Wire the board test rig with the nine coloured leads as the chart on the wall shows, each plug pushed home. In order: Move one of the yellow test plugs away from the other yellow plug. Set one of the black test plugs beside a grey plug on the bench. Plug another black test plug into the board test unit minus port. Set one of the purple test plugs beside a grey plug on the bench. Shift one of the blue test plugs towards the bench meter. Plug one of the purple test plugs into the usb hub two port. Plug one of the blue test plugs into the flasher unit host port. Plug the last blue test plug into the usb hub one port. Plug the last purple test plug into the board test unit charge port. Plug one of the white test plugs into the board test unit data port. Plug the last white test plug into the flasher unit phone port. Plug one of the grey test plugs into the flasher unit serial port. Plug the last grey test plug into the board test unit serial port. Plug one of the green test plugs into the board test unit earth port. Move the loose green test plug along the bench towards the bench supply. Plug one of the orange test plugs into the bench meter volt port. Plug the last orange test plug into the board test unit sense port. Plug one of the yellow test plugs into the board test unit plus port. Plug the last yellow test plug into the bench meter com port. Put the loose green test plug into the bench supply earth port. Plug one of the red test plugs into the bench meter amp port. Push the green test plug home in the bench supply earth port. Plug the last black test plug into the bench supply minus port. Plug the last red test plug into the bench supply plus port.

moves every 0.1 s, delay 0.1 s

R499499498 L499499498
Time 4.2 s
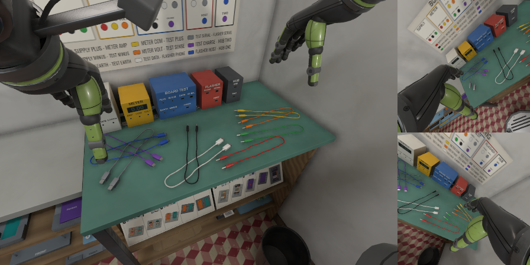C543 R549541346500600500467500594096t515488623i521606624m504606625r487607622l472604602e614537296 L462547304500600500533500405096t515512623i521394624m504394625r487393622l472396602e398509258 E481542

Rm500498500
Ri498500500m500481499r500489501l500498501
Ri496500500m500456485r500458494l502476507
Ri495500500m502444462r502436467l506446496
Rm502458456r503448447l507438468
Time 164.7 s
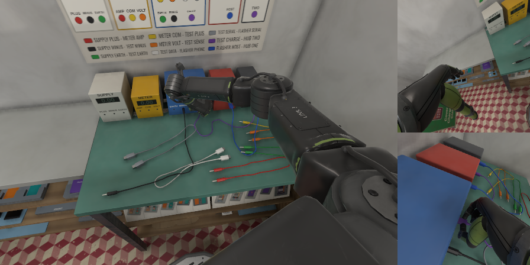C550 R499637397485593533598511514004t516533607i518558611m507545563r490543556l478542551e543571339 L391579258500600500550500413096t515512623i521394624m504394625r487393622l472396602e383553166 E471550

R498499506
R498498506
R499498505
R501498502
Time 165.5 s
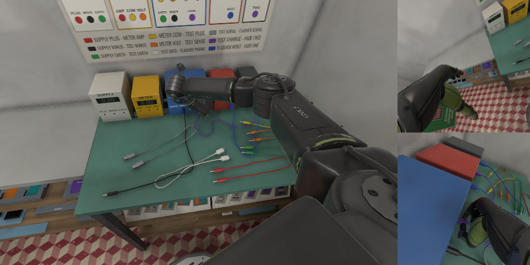C550 R499637396484593533598512515004t517533607i518557611m507545563r490543556l478542551e545571338 L391579257500600500550500413096t515512623i521394624m504394625r487393622l472396602e384553165 E471549

R501499502
hold
hold
hold
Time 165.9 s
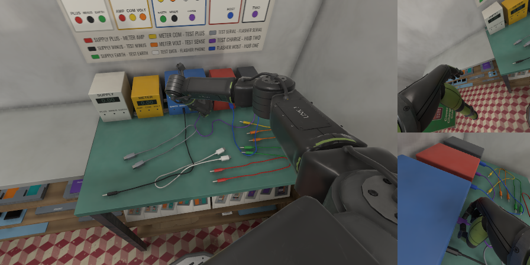C550 R499637397484593533598512515004t517533607i518557611m507545563r490543556l478542551e545571339 L391579257500600500550500413096t515512623i521394624m504394625r487393622l472396602e384553166 E471550

Rt503513493i503483489
Rt501502499i501497499
Rt500498500i500502500
Rt499496500i499504500
Rt499493500i498511498m500499502r500499501l500499501
Rt499490499i498511497m500499505r500499502l501497503
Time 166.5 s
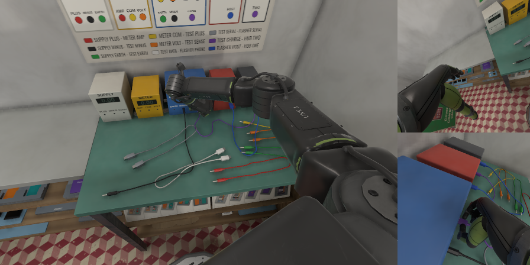C550 R499637397484593533598512515008t516530607i518560611m507545563r490543556l478542551e545571338 L391579257500600500550500413096t515512623i521394624m504394625r487393622l472396602e384553165 E471550

Rt500495499i499507497m500498507r500498506l500499504
Rt501501499i500501498m500499507r500499504l501498504
R502496498m500500506r500499506l501499505
R502491497t501503500i500498500r500499505l500500503
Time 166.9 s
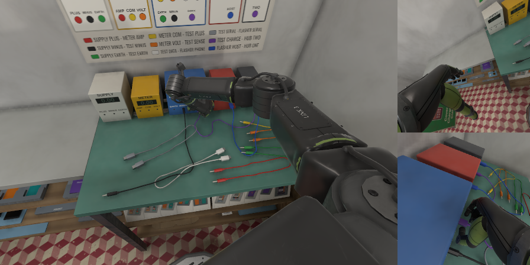C550 R499637397484593533598512515016t516525606i517569608m507543571r490541561l478540555e545571338 L391579257500600500550500413096t515512623i521394624m504394625r487393622l472396602e384553165 E471549

R503484493m500500503l500500503
R504475486
R504471477500503500500r500500501
R505474468499509501500l501500501
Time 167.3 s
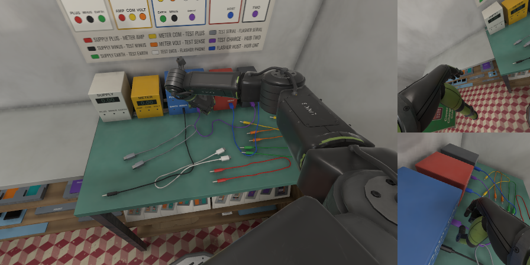C550 R500628392484593533598512514013t517527606i517567608m507543574r490540565l478539559e549568339 L391579257500600500550500413096t515512623i521394624m504394625r487393622l472396602e384553165 E471549

R506482463499515502500e506487502
R506494464498520502500e501486502
R506502467498524503500e496490502
R506505467498525503500e498493501
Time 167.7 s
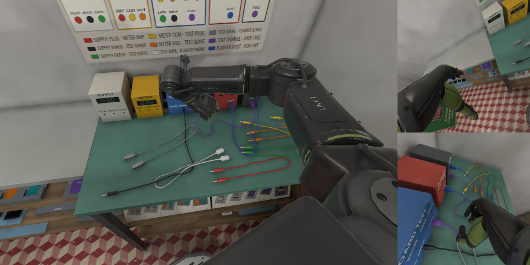C550 R503623377490593535598515489013t517527606i517567608m507543574r490540566l479539559e553563340 L391579257500600500550500413096t515512623i521394624m504394625r487393622l472396602e384553165 E471549

R506505467499525501500e496492501
R506505468500525499500e494492501
R505505468500524497500e492492501
R505505469500524495500e489492501
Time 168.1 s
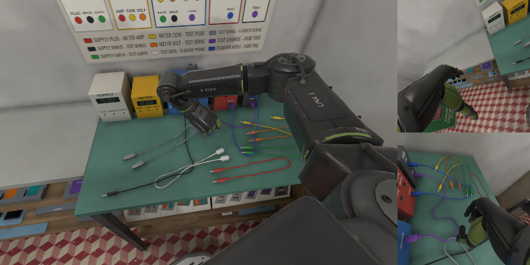C550 R506625363503593537587516454013t517527606i517567608m507543574r490540566l479539559e551560340 L391579257500600500550500413096t515512623i521394624m504394625r487393622l472396602e384553165 E471549

R505505470499524493500e485492501
R505505471498523491500e482492501
R505508472498522491500e483494500 Le500501501
R505513474498520492500e488501499
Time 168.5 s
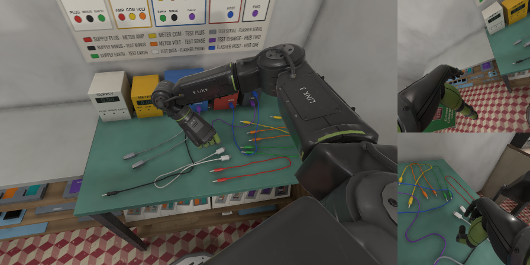C550 R509627350526591531568506426013t517527606i517567608m507543574r490540566l479539559e545555341 L391578257500600500550500413096t515512623i521394624m504394625r487393622l472396602e384552165 E471550

R504516480498515495500
R504518490498508497500
R502512498
R501505499
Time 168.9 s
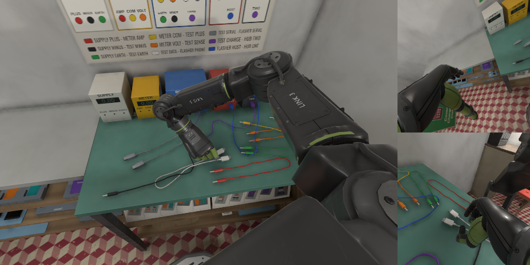C550 R511635343538590523553500415013t517527606i517567608m507543574r490540566l479539559e541559340 L391579257500600500550500413096t515512623i521394624m504394625r487393622l472396602e384553165 E471549

hold
hold
hold
R503510502500501500500
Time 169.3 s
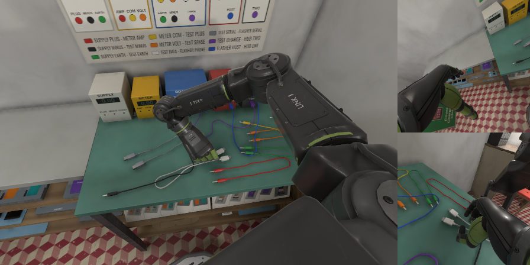C550 R510636343537590523553500415013t517527606i517567608m507543574r490540566l479539559e541560340 L391579257500600500550500413096t515512623i521394624m504394625r487393622l472396602e384553165 E471550

R505520503500502500500
R505521502
R504516501
R506511502
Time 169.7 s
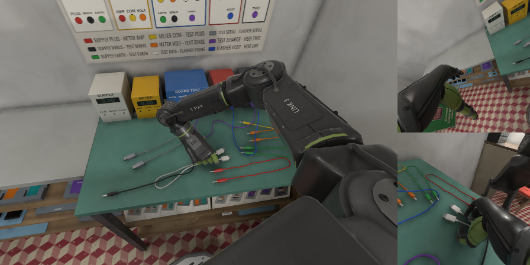C550 R512644344538590522551499414013t517527606i517567608m507543574r490540566l479539559e540564339 L391579257500600500550500413096t515512623i521394624m504394625r487393622l472396602e384553165 E471549

R509507504
R513504506
R516504508
R516504509
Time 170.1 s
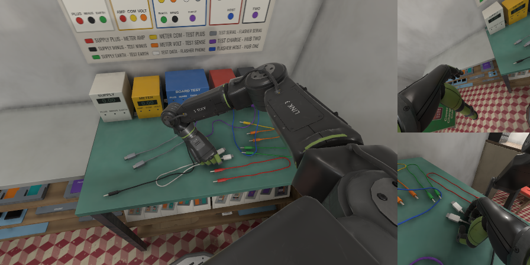C550 R515646346538590522551499414012t517527606i518566606m507543574r490540566l479539559e542565340 L391579257500600500550500413096t515512623i521394624m504394625r487393622l472396602e384553166 E471550

R514504507i499502502
R510504505t500499501
Ri499502503
R505504501501500500500i499503503
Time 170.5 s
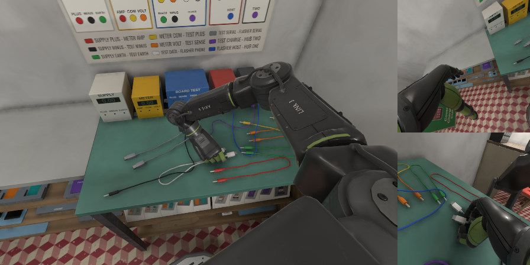C550 R518646348538590522551499414012t517528606i518566606m507543574r490540566l479539559e545565340 L391579258500600500550500413096t515512623i521394624m504394625r487393622l472396602e384553166 E471549

hold
Rt500499502i499503504
Rt501504501i500498503
Rt500504501i500497502
Rt500505500i500496501
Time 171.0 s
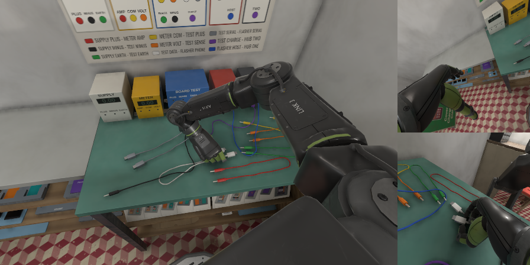C550 R518645348538590522551500414010t518529607i518565607m507543574r490540566l479539559e545565340 L391579258500600500550500413096t515512623i521394624m504394625r487393622l472396602e384553166 E471549

Ri500501501
hold
Rt500502500
Rt500499499i500498500
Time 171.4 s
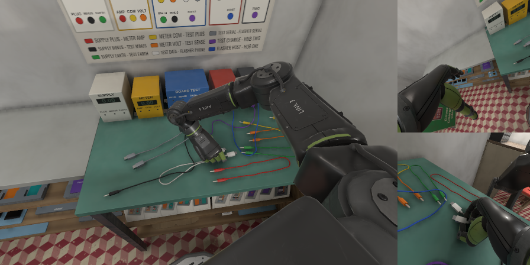C550 R518646348538590522551500414006t518532606i518564606m507543574r490540566l479539559e545565340 L391579258500600500550500413096t515512623i521394624m504394625r487393622l472396602e384553166 E471550

Rt500505497i501492498m500500498r500500498l500500499
Rt501513493i502485494m500500497r500500497l500500497
R503503502t502518491i503482492m500500497l501500497
R502502502t502518491i503483492m500500497r500500497
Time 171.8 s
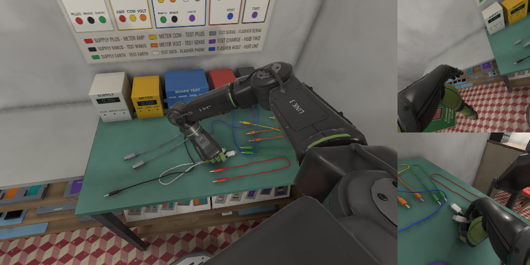C550 R519646348538590522551500414004t518534605i518562605m507543572r490540564l478539557e545565340 L391579258500600500550500413096t515512623i521394624m504394625r487393622l472396602e384553166 E471550

R502498502t502518490i503482492m500500497r500500497l501501498
R502491503m500500497l500500498
R498478508500496501500t501519488i501481489m500500497r500500497l500500498
R493466513500490503500t502520487i502481488m500500497l500500498
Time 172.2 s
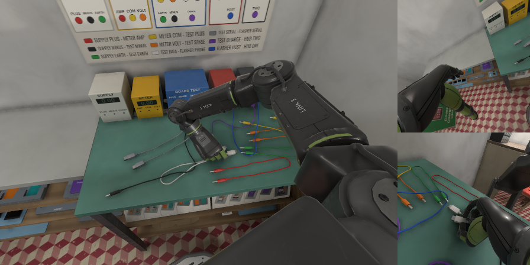C550 R519643348538590523552500415003t519534606i520561607m507543569r490540561l479540555e545564340 L391579257500600500550500413096t515512623i521394624m504394625r487393622l472396602e384553165 E471549

R489467518501483505500
R486474522501478507500m500500497r500501497l500501498
R486482524501476508500
R486488524501475507500t500516490i503484491m500501497l500501498
